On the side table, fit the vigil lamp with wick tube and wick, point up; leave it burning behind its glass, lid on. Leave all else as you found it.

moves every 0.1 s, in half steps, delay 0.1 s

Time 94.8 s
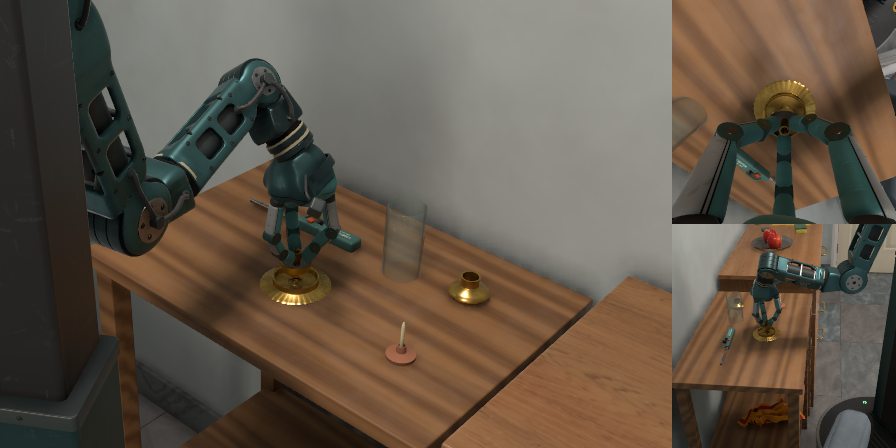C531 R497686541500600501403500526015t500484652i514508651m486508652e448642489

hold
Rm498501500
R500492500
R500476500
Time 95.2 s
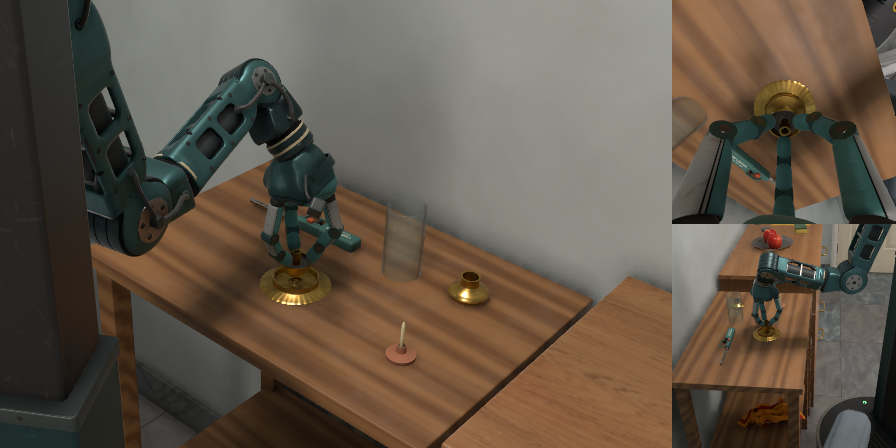C531 R496686541500600500403500526025t500479652i518511652m482510652e448642489

R502468498
R505472495
R516480481
R532486464
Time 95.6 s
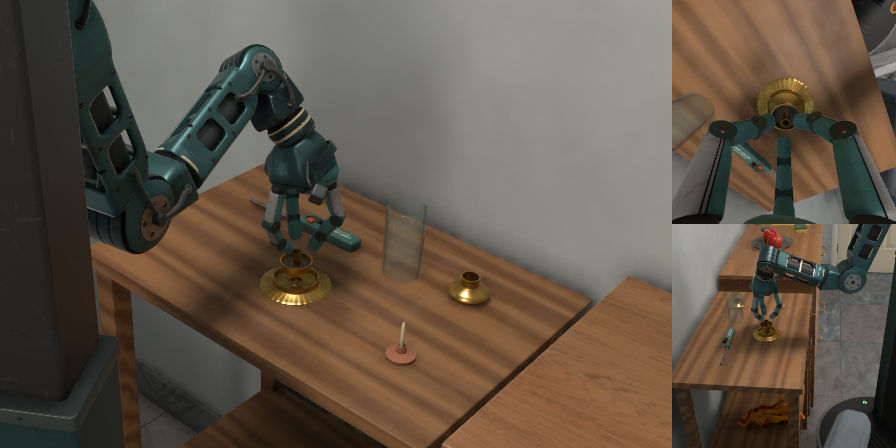C531 R498680541500600501403500526025t500479652i518511652m482511652e449642490

R548492447
R559496435
R566498428
R567500426
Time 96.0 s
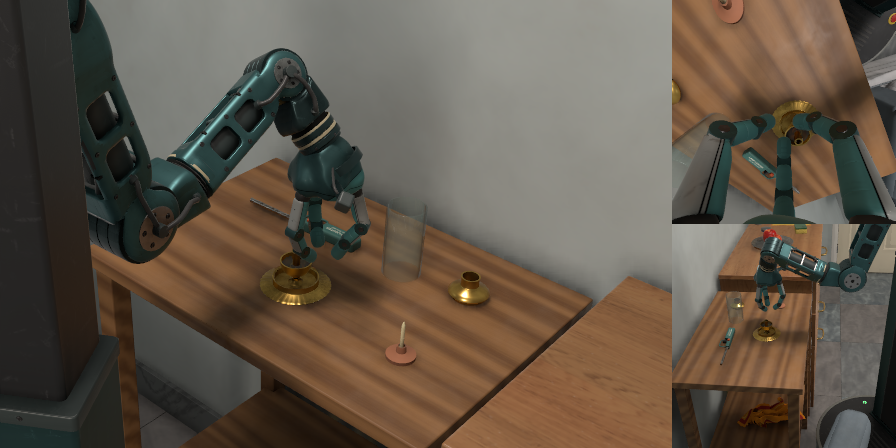C531 R509679528500600501403499526025t500479652i518511652m482511652e452642484

R566500428
R566502428
R562504431498500498500
R554506440
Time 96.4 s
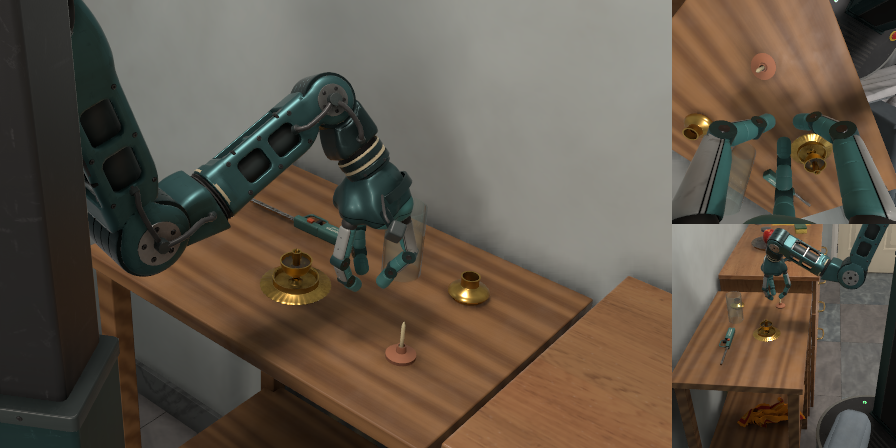C531 R523679513500600501403499526025t500479652i518511652m482511652e456642480

R543508454
R529510469
R515508485
R505504495
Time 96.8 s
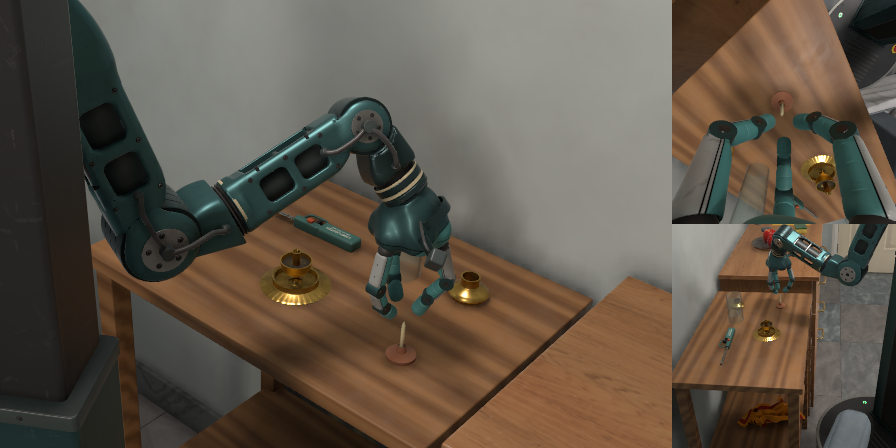C531 R531681504500600500403500526025t500479652i518511652m482511652e458642479

hold
hold
hold
hold
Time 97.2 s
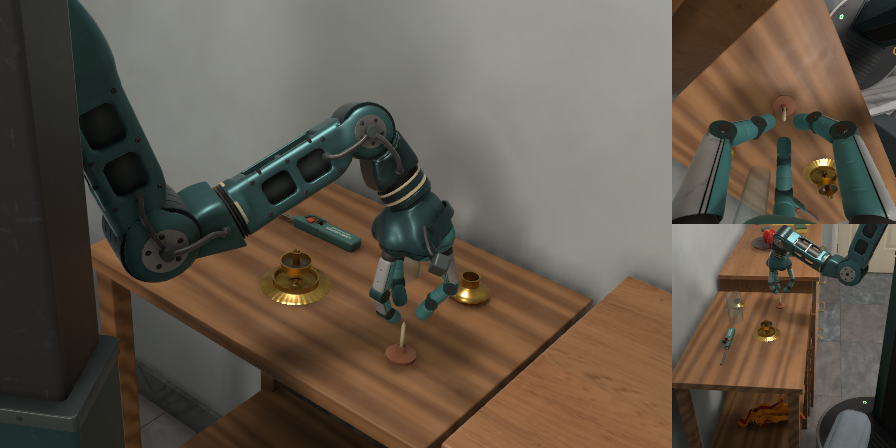C531 R532681503500600500403500526025t500479652i518511652m482511652e458642478

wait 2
R500516500t500501500
R500532500500502502500t500507497i492495496m509495496
R500536500t500502500i499499500m502499500
R500528500500500500500t500505499i494497498m506497498
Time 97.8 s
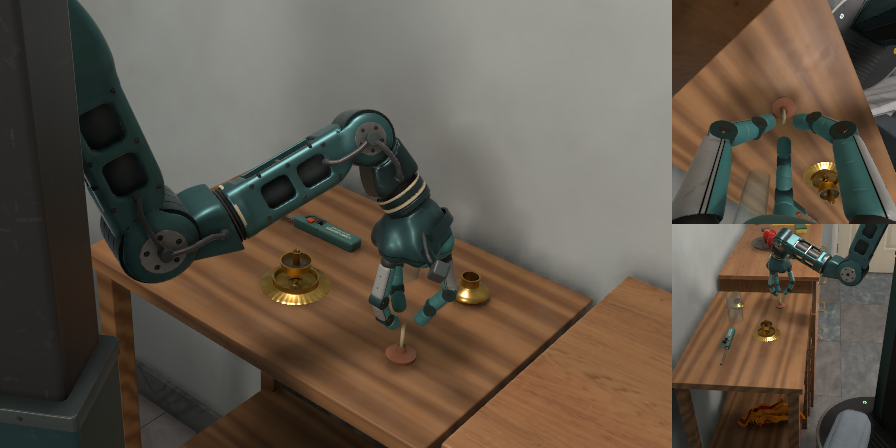C531 R532686503500600500404500527017t500483651i515509651m485508651e458642478

R500516500t500512495i486492492m514492492
Rt500501500i499500500m501500500
Rt500495502i505503503m494503503
Rt500491504i509505506m490506506
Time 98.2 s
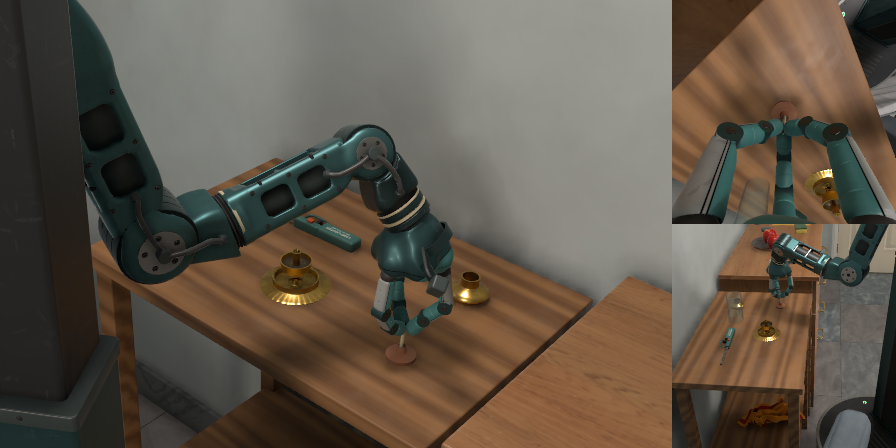C531 R532689503500600500404500526006t500488650i510506649m491505649e457642478

Rt500496502i505503503m495503503
hold
hold
hold
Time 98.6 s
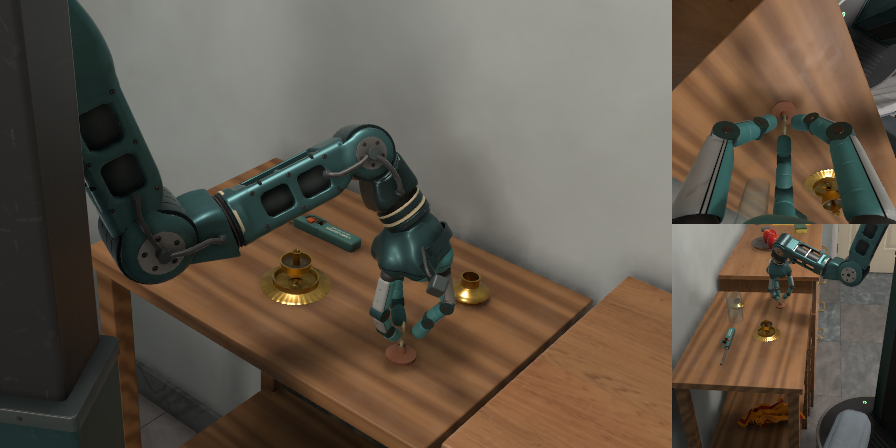C531 R532688503500600500404500526021t500481653i516509653m484509653e457642478

hold
hold
Rt500505500i496498500m504498500
Rt500506500i495497500m505497500
Rt500506500m505497500
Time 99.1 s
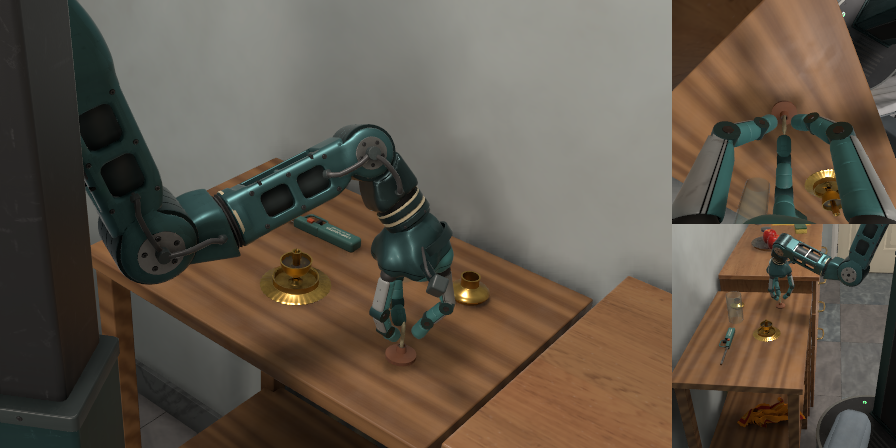C531 R532688503500600500404500526017t500484653i515509653m485508653e457642478

Rt500506499i495497499m505497499
Rt500506500i495497500m505497500
Rt500505500i495497500m505497500
Rt500505500i496497500m505497500
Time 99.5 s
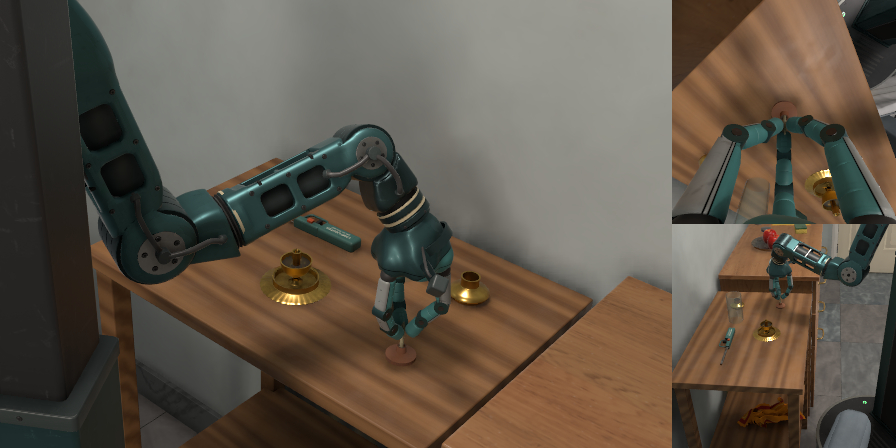C531 R532688503500600500404500526003t500491653i509505653m491505653e457642478

Rt500503498i497498497m504498497
Rt500506496i492496494m508496494
hold
R500496500t500505497i493496496m507496496
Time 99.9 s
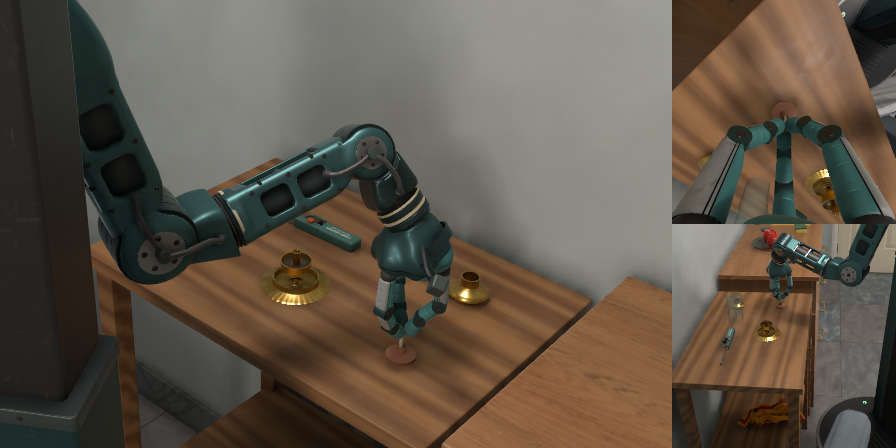C531 R532688503500600500404500526001t500493652i509505652m492504652e457642478

R500482500
R498470500
R495470503
R489472512
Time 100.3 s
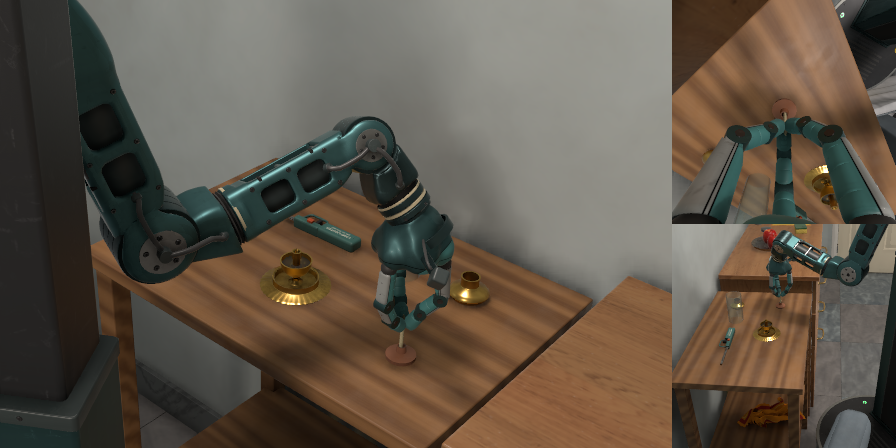C531 R531684503500600500404500526001t500493652i509505652m492505652e458642478

R475474529
R459476547
R444478562
R434478570
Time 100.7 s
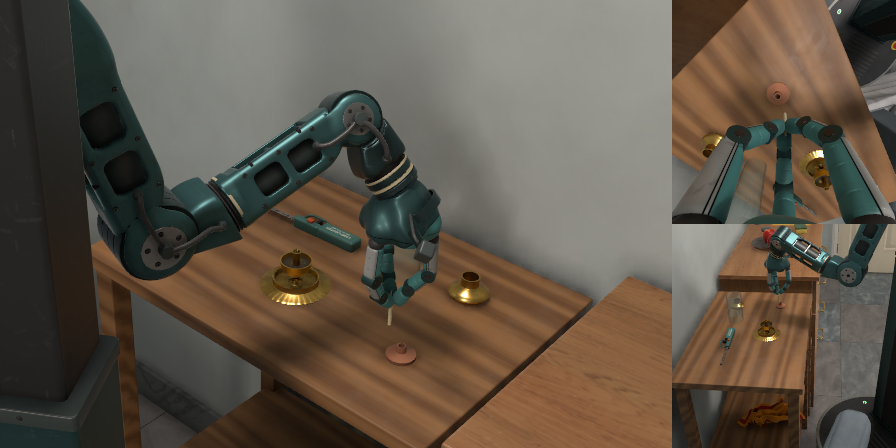C531 R525679511500600500404500526001t500493652i509505652m492505652e455642481

R432480571
R431482573
R433482574
R436484570
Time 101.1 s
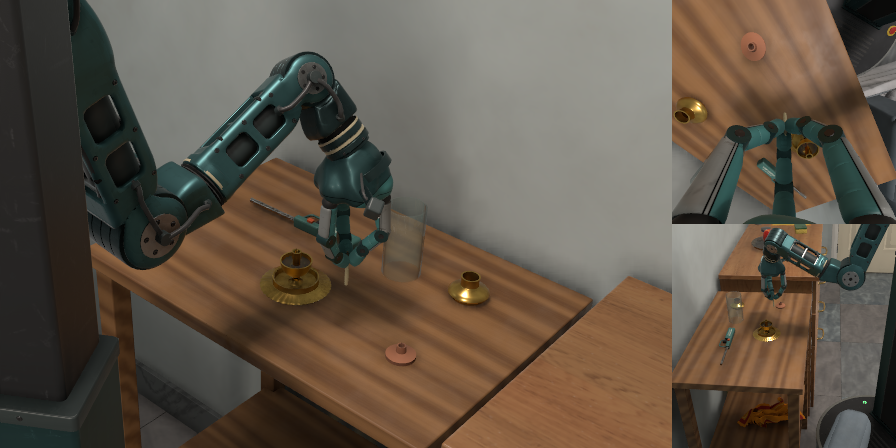C531 R508674529500600500404500526001t500493652i509505652m492505652e452642487

R442488563
R450494553
R465500538
R479504522
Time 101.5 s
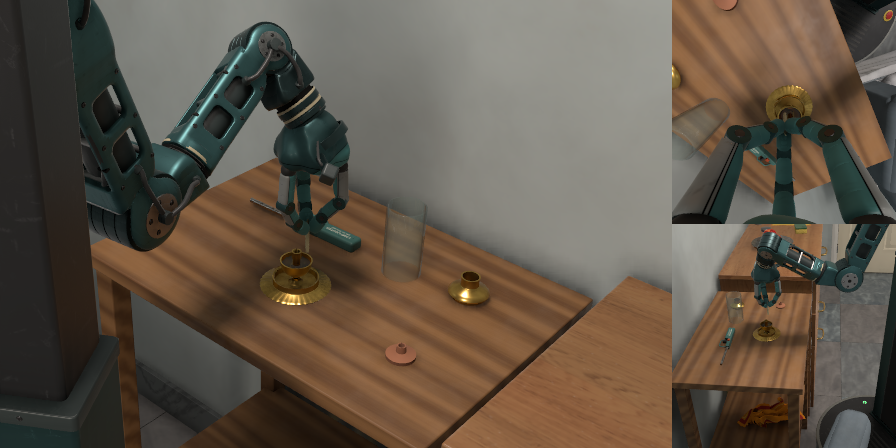C531 R498672540500600500404500526001t500493652i509505652m492505652e450641492

R492504510
R500502502500498500500
hold
hold
